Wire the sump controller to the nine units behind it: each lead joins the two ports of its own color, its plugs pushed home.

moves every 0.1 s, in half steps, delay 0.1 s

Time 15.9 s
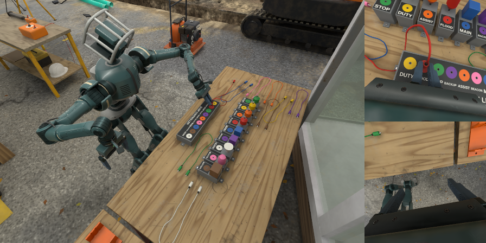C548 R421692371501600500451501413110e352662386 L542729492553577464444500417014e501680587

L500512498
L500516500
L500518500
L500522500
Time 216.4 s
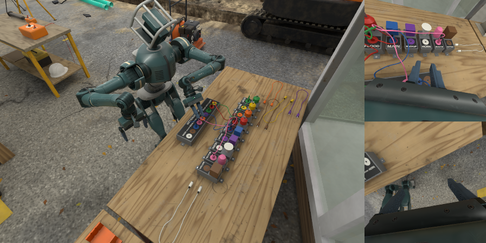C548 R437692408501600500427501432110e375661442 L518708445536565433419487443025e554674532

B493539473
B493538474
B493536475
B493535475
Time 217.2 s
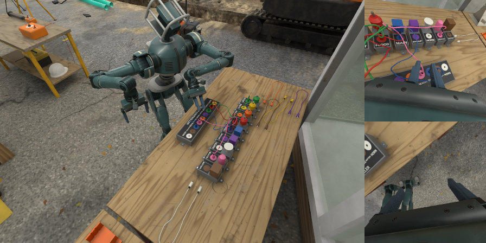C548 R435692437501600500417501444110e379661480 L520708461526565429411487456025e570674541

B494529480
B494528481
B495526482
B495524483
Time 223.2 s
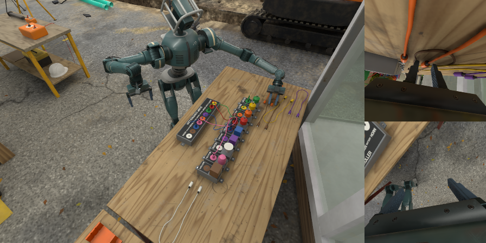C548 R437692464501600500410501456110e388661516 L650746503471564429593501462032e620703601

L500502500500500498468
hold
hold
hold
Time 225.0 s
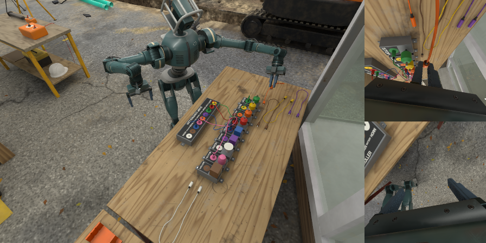C548 R437692464501600500410501456110e388661516 L638705505481576439569466436014e625687607

L400452514504534462500
L386472514506534462500e502480502
L376484515506534464500e501482494
L374486517506536464500e500484484
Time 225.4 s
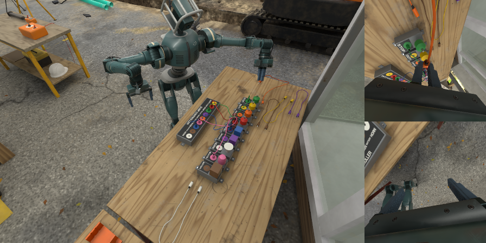C548 R437692464501600500410501456110e388661516 L619696508489582444543453423014e626682608

L372486517504536464500
L372484517502536464500
L372486517500534466500
L374486517499534468500
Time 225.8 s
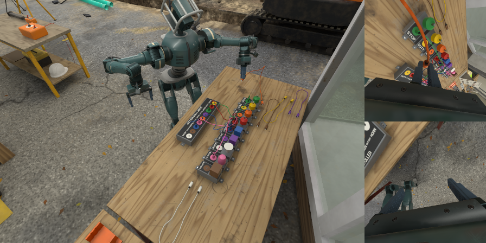C548 R437692464501600500410501456110e388661516 L587692513499585447503447415014e625678602

L374484517499532472500
L374484515497532474500
L383488508497530474500
L401494500499526474500e452460417
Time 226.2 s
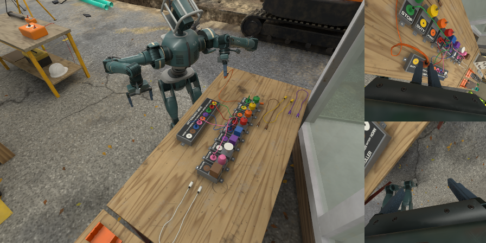C548 R437692464501600500410501456110e388661516 L560689516504583444471447420014e620673585

L444506476503520474500
L491518451505514472500
L536532427507508473500
L566540410507502473500
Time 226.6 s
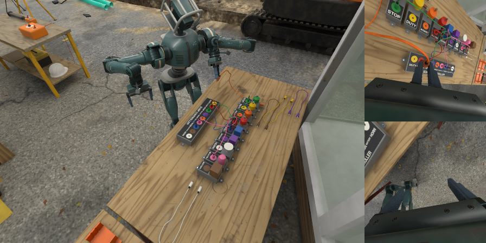C548 R436692464501600500410501456110e388661516 L550690512512582445453456424014e611667570

L578544404509498473500e488508483
L582544402511496475500e482502478
L584546406511494475500e475504471
L583554412511494475500e471514467
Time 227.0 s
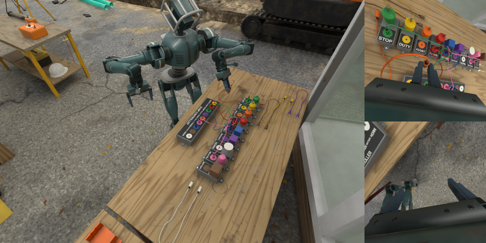C548 R437692464501600500410501456110e388661516 L567701488532582452445474420014e607668566

L576566427513496475500e471518469
L564580446515498475500
L546584466512500479500
L528582481510500485500
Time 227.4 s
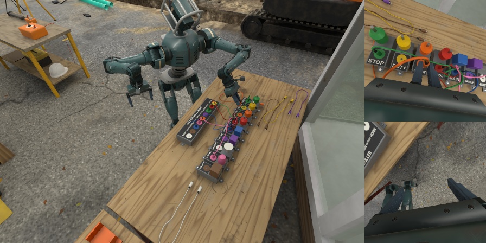C548 R437692464501600500410501456110e388662516 L582716474548578461444493417014e600672558

L515562493507502491500
L506538499503502494500
L502516500
hold
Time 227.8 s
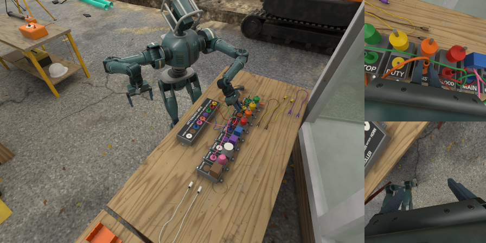C548 R437692464501600500410501456110e388661516 L584728472553576463443500418014e598679556

L500500500
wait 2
L498504500
L496510502
L494512501502500500500
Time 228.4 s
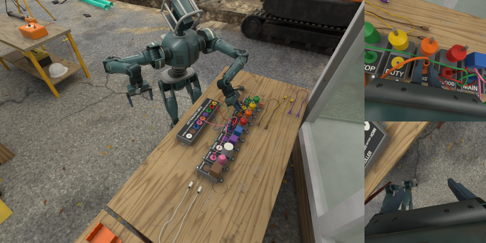C548 R437692464501600500410501456110e388661516 L584728472553577463443500418014e598679556

L494510501
hold
hold
L500500500
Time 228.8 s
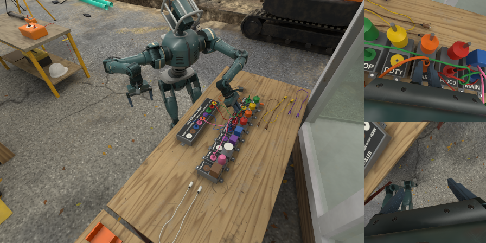C548 R437692464501600500410501456110e388662516 L583730473553577464443500418014e597680555

hold
L500502500
L500506500
L500512500
L500514500
L500516498
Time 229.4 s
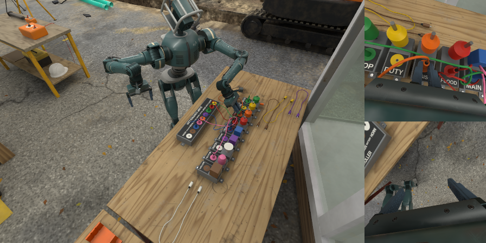C548 R437692464501600500410501456110e388661516 L583731473553577464443500418014e597681555

L500520498
L500526498
L500530498
L500534498
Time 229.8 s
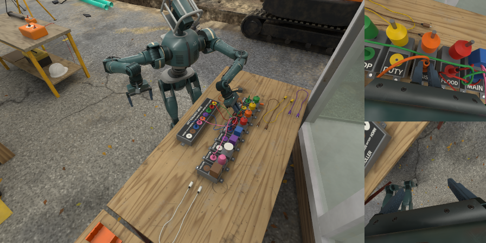C548 R436692464501600500410501456110e388661516 L583732473554576463444500417014e597681555

L500540498
L500542500
hold
hold
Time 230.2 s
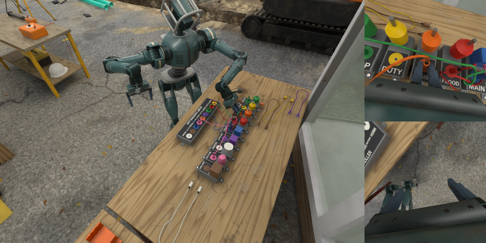C548 R436692464501600500410501456110e388661516 L583733473555575463444500417014e597683555

hold
L500528498
L500518498
L500512498
L500508498
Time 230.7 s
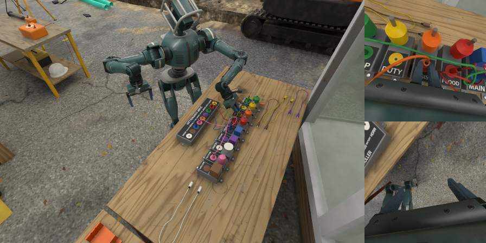C548 R436692464501600500410501456110e388662516 L583733473554575463444500417014e597683555

L500506498
hold
hold
L500502498
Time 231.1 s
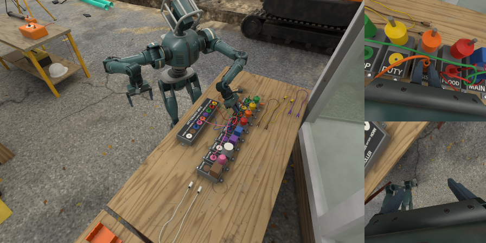C548 R436692464501600500410501456110e388662516 L583733473553576464443500417014e597682555

L500500498
hold
hold
L500498498
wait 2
L500496498500500500511
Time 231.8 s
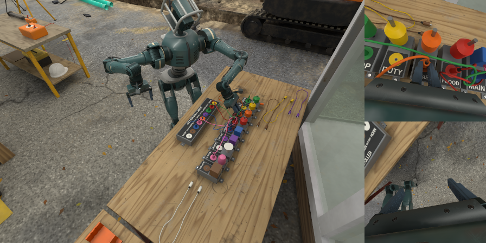C548 R437692464501600500410501456110e388661516 L583733473553577464443500418014e597682555

hold
hold
hold
L498496502500502500500
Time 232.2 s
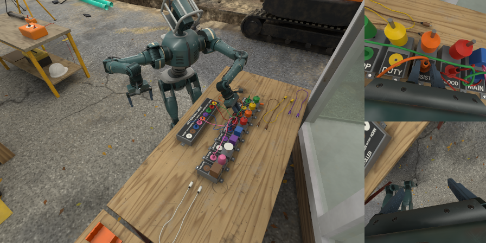C548 R437692464501600500410501456110e388661516 L583732473553577464443500418025e597682555

L494482503500504500500
L489462507504512498500
L487442509509524495500e513460509
L487426509513536493500e518450516
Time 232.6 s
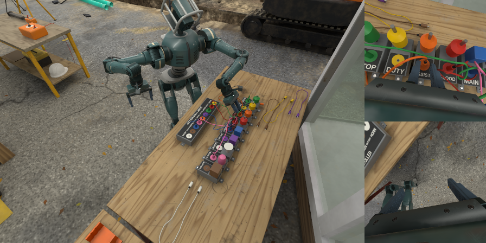C548 R437692464501600500410501456110e388661516 L582727474551577462438503422025e598680556

L489418507517544492500e520450520
L491414505517550492500e520448524
L494408503517554490500
L496412504517552490500
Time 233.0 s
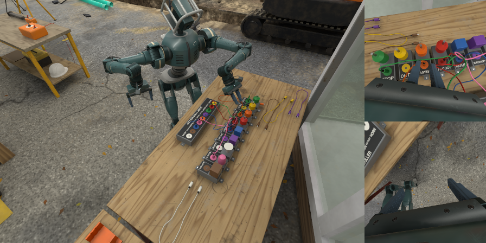C548 R437692464501600500410501456110e388661516 L580708475543578455416516448025e602669560

L494420503515548491500
L496436502513538493500
L498456502509526495500
L500476500504514496500
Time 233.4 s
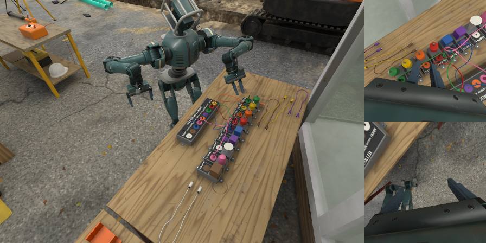C548 R437692464501600500410501456110e388661516 L579693476533580451406526479025e604661564

L500492500
hold
hold
hold
hold
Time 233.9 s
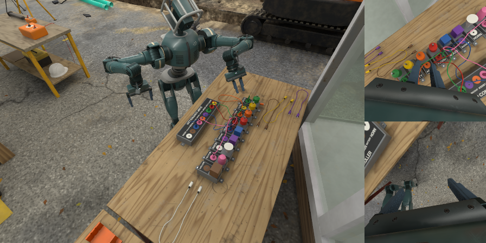C548 R437692464501600500410501456110e388661516 L579691476532581450405527483025e604659565

B501501500
B508504498
B518508496
B524511495
B519509496
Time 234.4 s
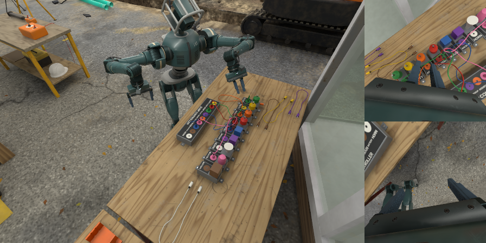C548 R438692462501600500410501457110e390661514 L581690473532580450405527484025e607659562

hold
hold
hold
hold
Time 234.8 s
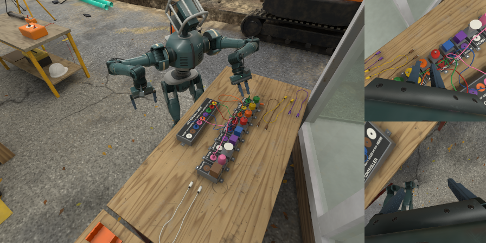C548 R442692459501600500410501457110e394661512 L584691469531581450405527484025e611659558

L502502498
hold
hold
hold
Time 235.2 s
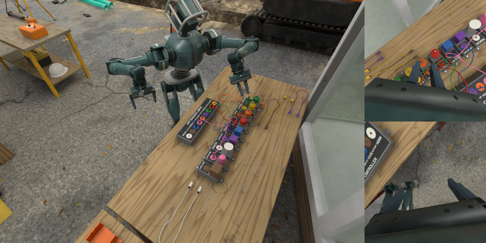C548 R442692459501600500410501457110e394661512 L584691469531580450405527484025e611659558

L506504505504506498500
L513510509508514497500
L524518517512524497500
L532526521519534496500
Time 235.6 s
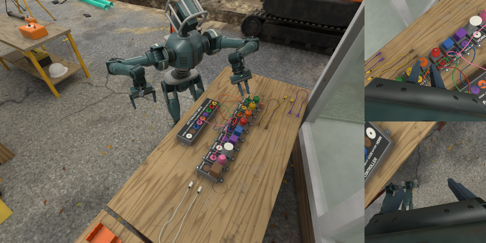C548 R442692459501600500410501457110e394661512 L585692470530582451405529490025e612660559

L539532528523544494500
L545534531525548494500
L547532533524550496500
L547530533524552496500
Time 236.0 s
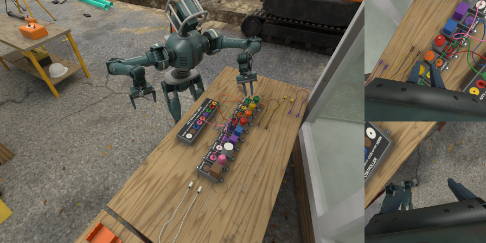C548 R442692459501600500410501457110e394661512 L594698476520588457408532523025e618663566

L549528533524554498500e521510532
L551524535522552500500e517506528
L553522536520552500500
L552524538520554502500
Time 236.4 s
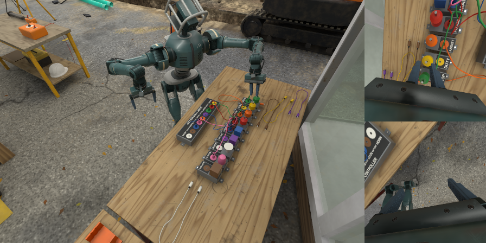C548 R442692459501600500410501457110e394661512 L605704483507594468426527561025e623666572

L552524538520556504500
L553524536517554506500
L553524536516554506500
L553528536513556507500
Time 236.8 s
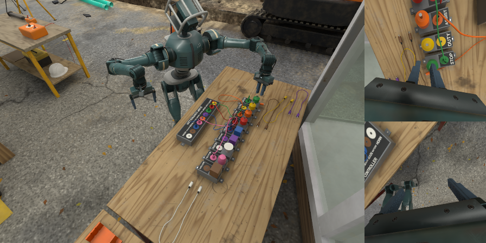C548 R442692459501600500410501457110e394661512 L617709491495598482456514588025e625669576

L549534533511556509500
L545542531511554509500e495512489
L541548528509554511500e493514487
L538554526507554513500e490520481
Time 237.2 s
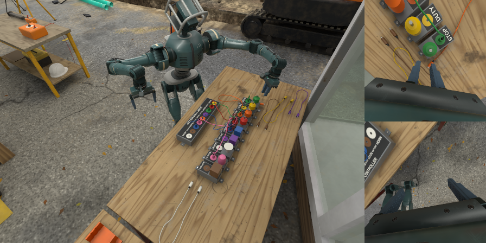C548 R442692459501600500410501457110e394662512 L627716497485599494489504599025e625673575

L534554524503546512500
L528548519501536508500
L521532512502524504500
L513522509502512502500
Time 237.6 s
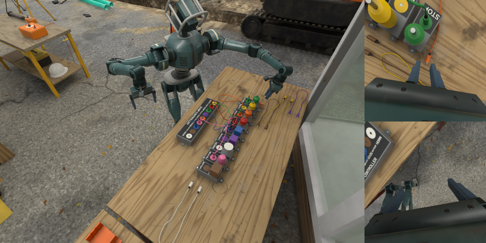C548 R442692459501600500410501457110e394661512 L635728503476597507528500596025e623677571

L506510505
L502504500500502500500
hold
L500500500
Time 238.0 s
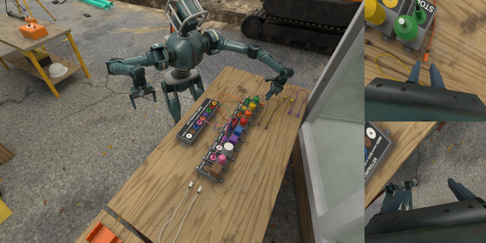C548 R442692459501600500410501457110e394661512 L637731504475596509534500594025e623679570

L500502502
L498520504
L493544505498502500500
L489566507498504500500
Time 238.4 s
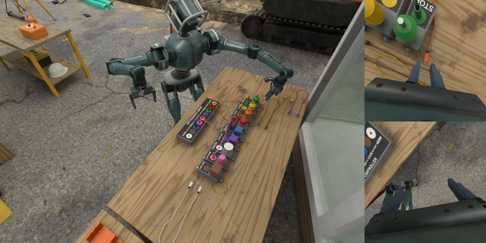C548 R442692459501600500410501457110e394661512 L637733505476597509534500594025e623679570

L487576509
L489560507500502500500
L494536503
L498516502
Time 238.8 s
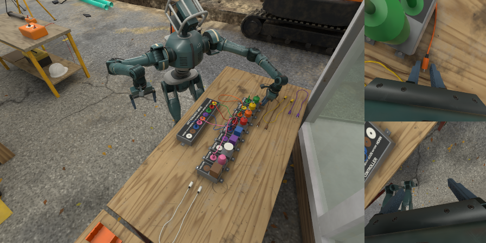C548 R442692459501600500410501457110e394661512 L634747506476597509536500593025e624686573

hold
hold
L500494500
L502476498502500500500
L511446495e499468490
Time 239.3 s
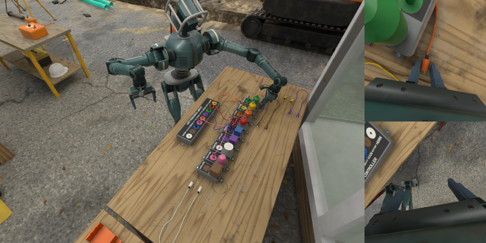C548 R442692459501600500410501457110e394661512 L634748506476597509536500593025e624687573

L517428492
L519434492
L515452493
L508474497
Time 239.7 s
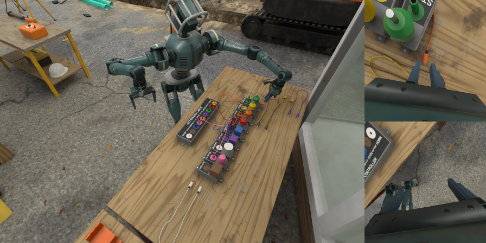C548 R442692459501600500410501457110e394662512 L637735505476597510536500593025e623680570

hold
hold
hold
hold
L494522503
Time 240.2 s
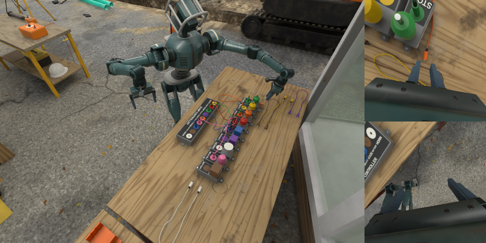C548 R442692459501600500410501457110e394662512 L638732505476597510536499593025e622679569

L487544507
L483564508
L481572508
L485560507
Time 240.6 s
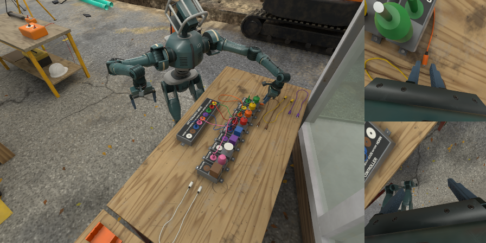C548 R442692459501600500410501457110e394662512 L636740506476597510536500593025e623683572

L492536503
L496516500
hold
hold
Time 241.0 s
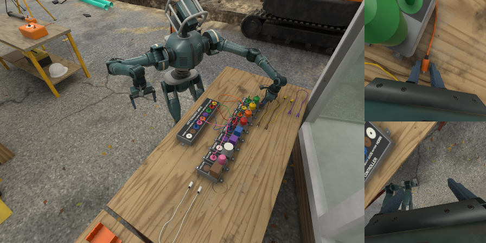C548 R442692459501600500410501457110e394662512 L634748507476597509536500593025e624687573

L496508502500500500476
L494508503
L492508501502500502500
hold
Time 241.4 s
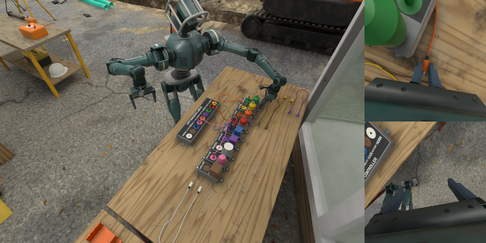C548 R442692459501600500410501457110e394662512 L634748507477597509536500593014e624687574

hold
L496508502
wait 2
L496494502500502500500
L495478506498504500500e509480513
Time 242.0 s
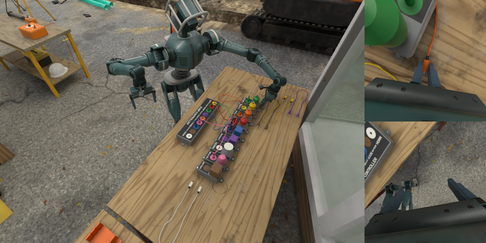C548 R442692459501600500410501457110e394662512 L633748507476597509536500593014e624687574

L498456520496506498500e518472536
L496444540495508493500
L495450566495510491500
L493466586497510494500
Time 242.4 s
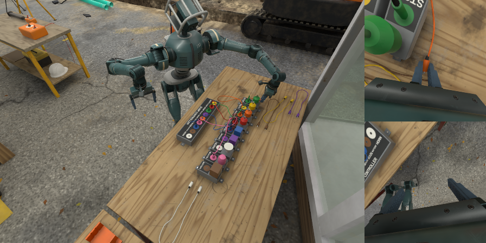C548 R442692459501600500410501457110e394661512 L633741511479598507540502592014e628682582

L492500596502502498500
L491530590506494505500
L493550568507490509500
L495554544507488511500
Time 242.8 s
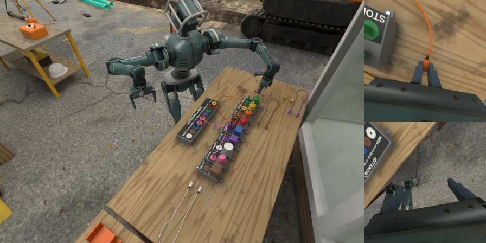C548 R442692459501600500410501457110e394661512 L631739530482598507541501591014e633682602

L498544522505490509500
L499530508504494504500
L500514500
L500508500500498500500
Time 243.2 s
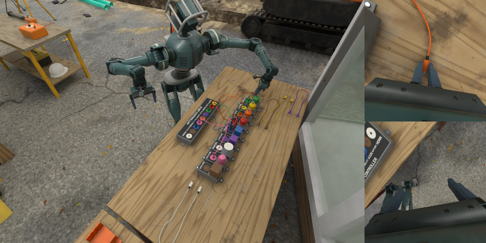C548 R442692459501600500410501457110e394661512 L631748536475596509535500594014e633684606

hold
hold
L500502500
hold
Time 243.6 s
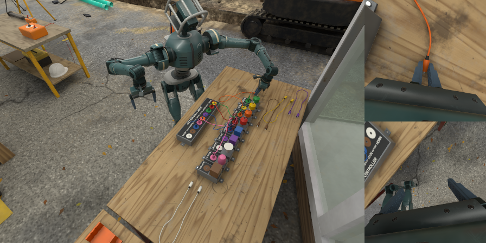C548 R442692459501600500410501457110e394661512 L630748536475596509534500594014e633685606

hold
hold
L500500500
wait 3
L500500500500500500511
hold
